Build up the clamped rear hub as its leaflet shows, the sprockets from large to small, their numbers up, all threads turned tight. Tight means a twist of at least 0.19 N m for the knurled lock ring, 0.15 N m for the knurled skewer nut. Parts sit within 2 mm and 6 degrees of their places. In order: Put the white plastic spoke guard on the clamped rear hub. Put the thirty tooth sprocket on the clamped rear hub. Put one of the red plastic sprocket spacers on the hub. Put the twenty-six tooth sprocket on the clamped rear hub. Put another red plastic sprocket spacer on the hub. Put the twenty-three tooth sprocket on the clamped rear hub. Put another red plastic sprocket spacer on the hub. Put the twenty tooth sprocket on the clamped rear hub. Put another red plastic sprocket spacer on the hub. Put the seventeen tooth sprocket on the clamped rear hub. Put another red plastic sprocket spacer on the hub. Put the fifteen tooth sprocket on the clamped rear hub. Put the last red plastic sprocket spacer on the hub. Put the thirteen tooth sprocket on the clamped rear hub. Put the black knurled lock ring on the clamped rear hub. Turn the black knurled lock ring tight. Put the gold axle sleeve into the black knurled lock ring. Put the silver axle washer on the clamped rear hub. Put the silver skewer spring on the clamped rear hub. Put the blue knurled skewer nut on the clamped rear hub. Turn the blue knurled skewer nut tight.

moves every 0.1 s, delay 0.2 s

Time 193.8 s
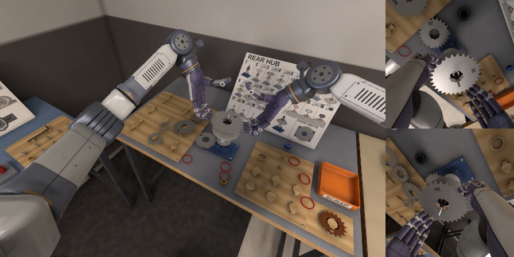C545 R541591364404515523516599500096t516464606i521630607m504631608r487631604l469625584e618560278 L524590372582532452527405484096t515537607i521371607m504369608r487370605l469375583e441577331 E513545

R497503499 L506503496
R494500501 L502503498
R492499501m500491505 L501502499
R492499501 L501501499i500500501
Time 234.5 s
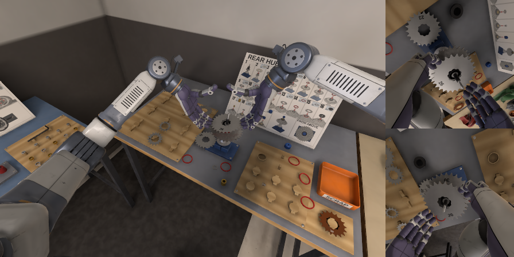C545 R533591366410543509544590504096t515464607i521630606m504631608r488631604l470624584e607554289 L519594370593506464501401484096t515537606i521370607m504370608r487369605l470376584e426594321 E513545

R497500499 L508498497
R498501499501499505500 L508497497500501498500
R500502499502499508500 L510496497501501502500m501510506
R503503498503500511500 L512495496501501505500
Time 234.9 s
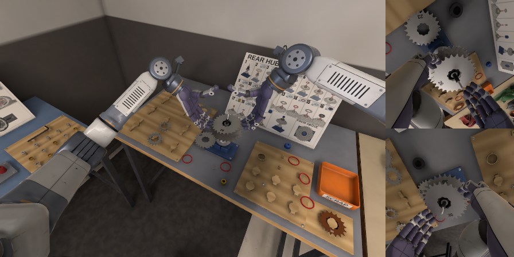C545 R534592366410543509543590504096t515464607i521630606m504630608r488631604l470624584e607554288 L520595370593507464501401484096t515537606i521370607m504369608r487369605l470376584e426594321 E513545

R504503498504500513500 L513495496502500506500
R503504498503500513500m502491505 L512496496502500506500
R502504499503499512500 L511497497502501505500
R499504499502499509500 L509498498501501503500
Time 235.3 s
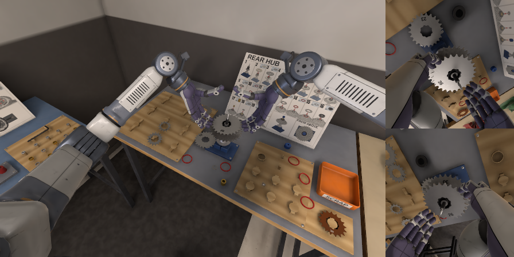C545 R536593365406532511533594507096t515464607i521630606m504629608r488631604l470624584e611558285 L522594369592518465512402482096t515537606i521370607m503369608r487369605l470376584e428591324 E513545

R496503500 L507500498
R494503500m501491505 L505503498
R494505500 L504505498m503512506
R494506500 L504506498
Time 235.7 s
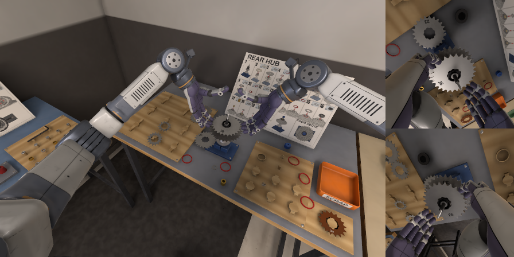C545 R537594365404525511526596508096t515464607i521630606m504630608r488631604l470624584e613563282 L524594369590525465519404480096t515537606i521370607m503369608r487369605l470376584e430588326 E513545

R494507500 L504505498
R494506500 L505506498m503512505
R494506500 L505506498
R495504500m501491506 L505505498
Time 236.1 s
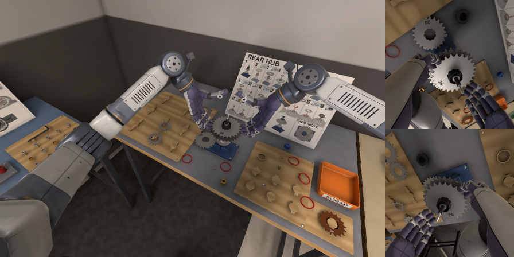C545 R537597365404526511527596508096t515464607i521630606m504631608r488631604l470624584e613564282 L524597369590525465519404480096t515537606i521370607m504369608r487369605l470376584e430589325 E513545

hold
R495500500m502490506
Lm502510505
Rm502489505
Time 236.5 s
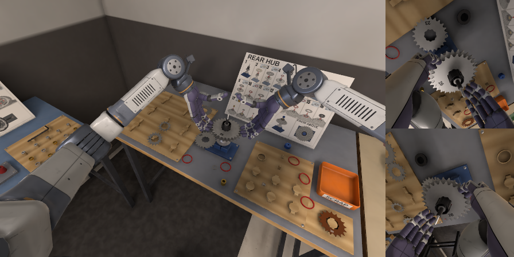C545 R537599365404526511527596508096t515464607i521630606m503632608r488631604l470624584e613565282 L524599369590525465519404480096t515537606i521371607m504371608r487369605l470376584e430590324 E513545

Rm502488505 L504499498i500499499
R497499499 L502499499
R500499499 L499499500m502509505
R502499498 L497498500
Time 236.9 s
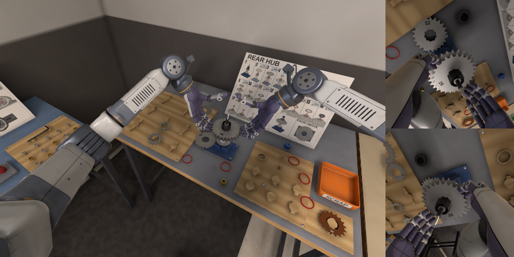C545 R537599365404526511527596508096t515464607i521630606m504631608r488631604l470624584e613565282 L524599369590525465519404480096t515537606i521371607m504371608r487369605l470376584e429590324 E513545

R505499498 L495498500
R510497497m501495502 L490497502m500504503
R516493496m501498501e509497491 L484494504m500501501
R522484494m499507497e512491489 L478484505m499497499
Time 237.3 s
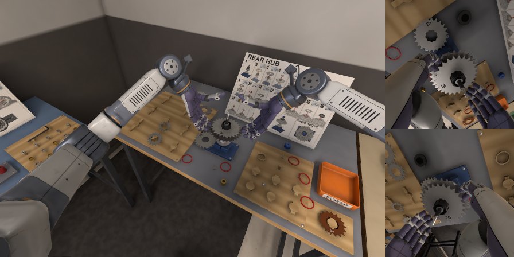C545 R539599364404524511525596509096t515464607i521630606m505622612r488631604l470624584e614565281 L522599369590523464517403480096t515537606i521370606m506377612r487369605l470376584e428591324 E513545

R523476494m499509496e512487489 L477476505m499493496
R515481496 L484481504m499493496
Rm499503498 Lm499495497
L500500500
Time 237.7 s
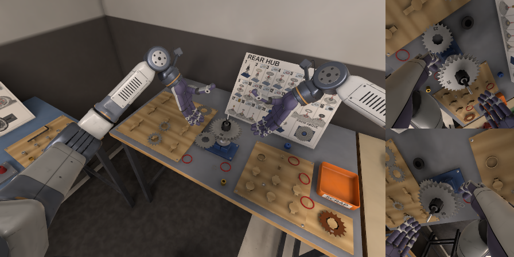C545 R547592362403523511524597509096t515464607i521630606m505628609r488631604l470624584e618563277 L513592371591522464516403480096t515537606i521370606m505373610r487369605l470376584e424588324 E513545

hold
hold
Lt500499501i500502502m500501500
Lt500495505i498507507m499519506r500509505l500501501
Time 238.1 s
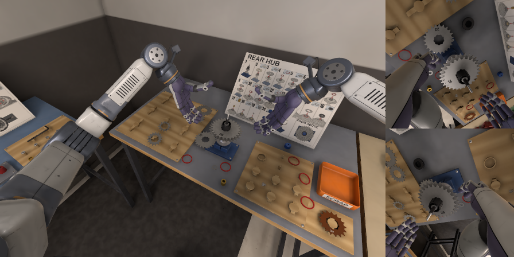C545 R548591362403523511524597509096t515464607i521630606m504630608r488631604l470624584e618562276 L513591371591522464516403480096t515537606i521370606m504370608r487369605l470376584e423587324 E513545

R501500500 Lt501488511i496515513m500558501r499544510l501520516
Lt501481514i495518513m501577478r501580488l506561517
Lt500481511i496518510m502562462r502575464l509580488
Lt500487506m502529468r503543457l507560459
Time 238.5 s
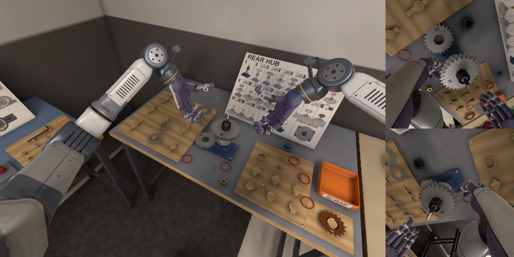C545 R548591362403523511524597509096t515464607i521630606m504630608r488631604l470624584e619562277 L513591371591522464516403480096t516529614i518379616m504411614r487399614l470388596e423587324 E513545

Lt499494502m501508485l504524460
Li500502501m501502494l501503480
hold
Lr500500498l500500498
